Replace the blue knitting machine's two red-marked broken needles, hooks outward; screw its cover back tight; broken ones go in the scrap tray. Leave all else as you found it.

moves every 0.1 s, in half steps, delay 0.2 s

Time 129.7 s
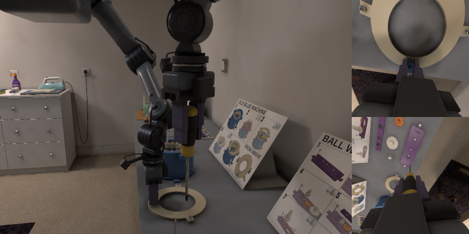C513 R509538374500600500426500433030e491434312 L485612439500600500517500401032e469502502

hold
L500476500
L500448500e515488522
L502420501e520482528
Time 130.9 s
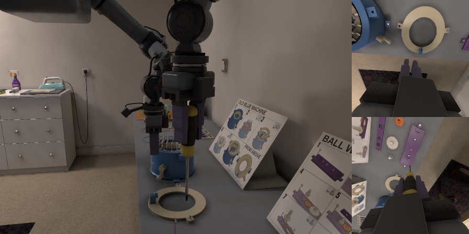C513 R509538374500600500426500433030e491434312 L486575459501600500501500400010e479485529

L502500632500530500500e453454610
L502500632500530500500e437458606
L502500627499530502500e432460593
L501500614500526500500
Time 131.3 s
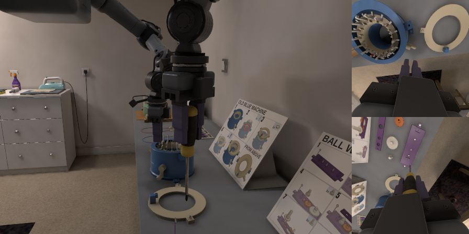C513 R509538374500600501426500433030e491434312 L486575489500600500478500402010e469476554

L503500595500522500500
L502506566500516500500
L502512540500510500500
L498508519
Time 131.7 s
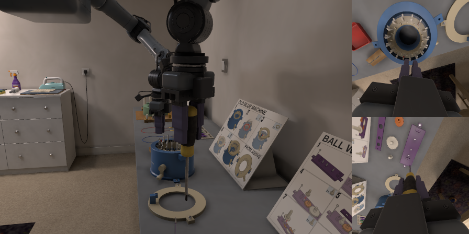C513 R509538374500600500426500433030e491434312 L486575510500600500462500408010e457469567

hold
L500500500
hold
L501504498
L503514499
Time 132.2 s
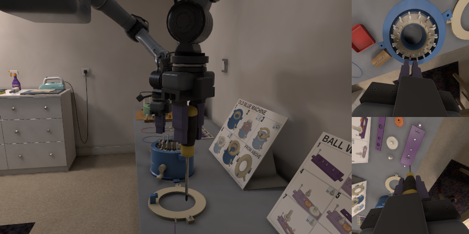C513 R509538374500600500426500433030e491434312 L486576512500600500460500408010e456468568

L503526499
L503530499
L500530500
L500528500
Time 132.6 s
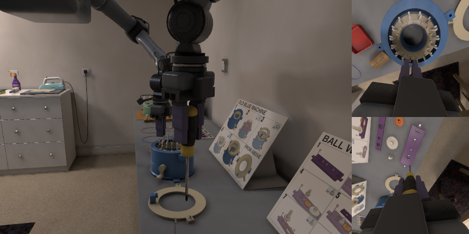C513 R509538374500600500426500433030e491434312 L487581512500600500460500408010e457471567

L500524500
L500512500
L500504500
hold
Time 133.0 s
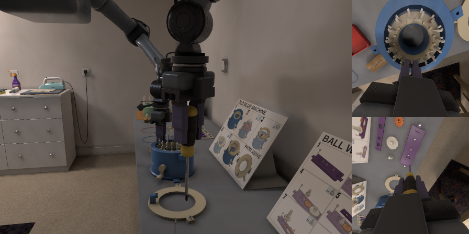C513 R509538374500600500426500433030e491434312 L487586512500600500460500408010e457473565

L500500500500500500490
Le506494501
hold
hold
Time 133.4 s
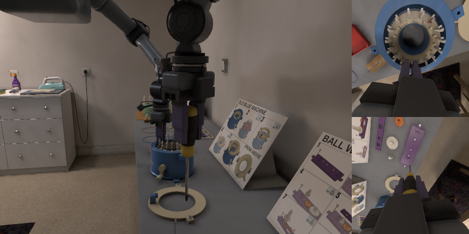C513 R509539374500600500426500433030e491434312 L487586512500600500460500408010e457473565

hold
hold
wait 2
L500480500
L500458500
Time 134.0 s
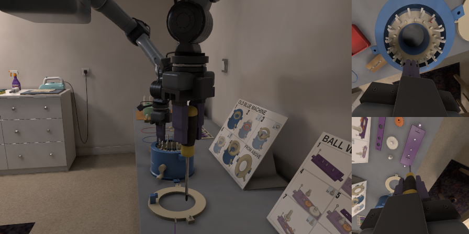C513 R509538374500600500426500433030e491434312 L487586512500600500460500408002e457473565

L500446500
L503442503500502500500
L512440523498506495500
L521446548493512491500
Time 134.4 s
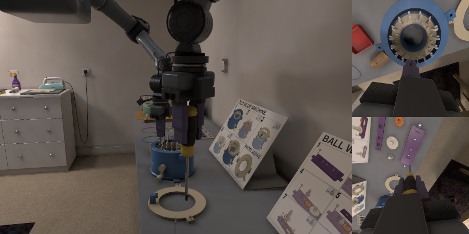C513 R509538374500600500426500433030e491434312 L487577512500600500460500408002e456468569

L533470580487520484500
L544494600483526478500
L549502610482528475500e424458535
L550504613482528475500
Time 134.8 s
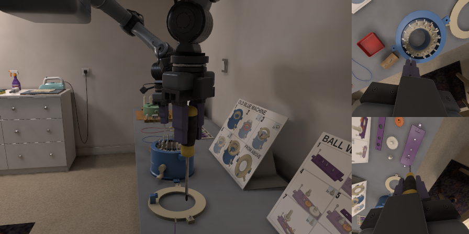C513 R509538374500600500426500433030e491434312 L493568525509599493449498414002e442458579

L551508613482528475500
L548518607484526476500
L541544596489520480500
L533570580492514488500
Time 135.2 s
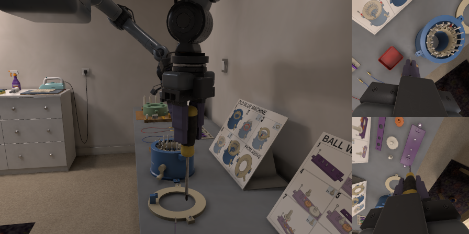C513 R509538374500600500426500433030e491434312 L504569550523594476432498427002e434454582

L522580555496506494500
L515578537
L509562524
L506542516
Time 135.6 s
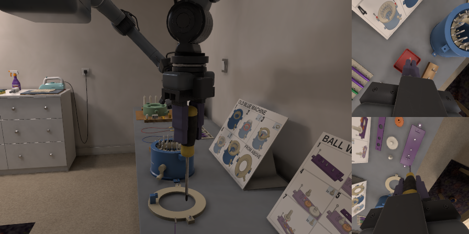C513 R509538374500600500426500433030e491434312 L510584565528590468425500433002e442465576

L502522510
hold
hold
hold
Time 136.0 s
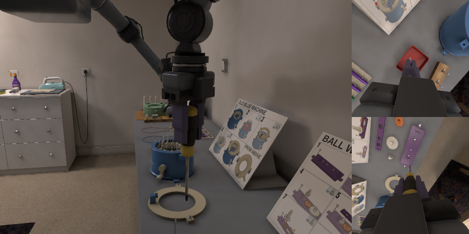C513 R509538374500600500426500433030e491434312 L512592568528591469426500433002e445469573

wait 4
L499518497
L498536495
L499538493
L500532496
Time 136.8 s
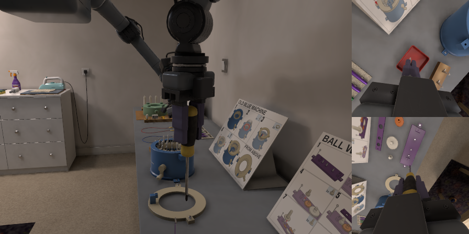C513 R509538374500600500426500433030e491434312 L511594568528591469426500433002e447472571

L501530498
L501530498
L500528500
L500522500500500500513
